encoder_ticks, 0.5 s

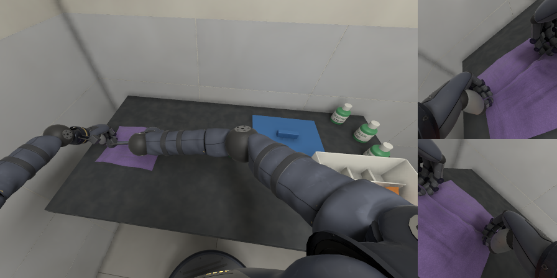R joints 65 -5 -91 61 20 -74 93, 630 92 17, 16 1 -99, 96 -21 16, 0, tips 16 42 122, 21 56 124, 4 57 125, -13 53 122, -27 55 109. L joints 59 41 -70 62 84 -36 -15, 689 267 16, 7 -10 -99, -89 44 -11, 1, tips 16 -41 122, 21 -55 125, 4 -57 124, -12 -54 122, -27 -56 109. Torso joints 698. Base. Head -15 50. Camera 125 -20 605, 62 -17 -77, -26 -97 0
2783,1994,1013,2745,2272,1207,3111,0,16,42,122,21,56,124,4,57,125,-13,53,122,-27,55,109,2719,2512,1251,2750,3000,1636,1883,1,16,-41,122,21,-55,125,4,-57,124,-12,-54,122,-27,-56,109,698,0,0,2048,1876,2617

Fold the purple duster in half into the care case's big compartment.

2795,2002,1025,2771,2279,1186,3102,0,16,47,120,21,53,123,4,54,124,-13,53,122,-28,55,109,2731,2524,1252,2774,2988,1621,1905,0,16,-47,120,21,-50,123,4,-56,124,-12,-53,122,-27,-54,109,699,0,0,2048,1876,2617
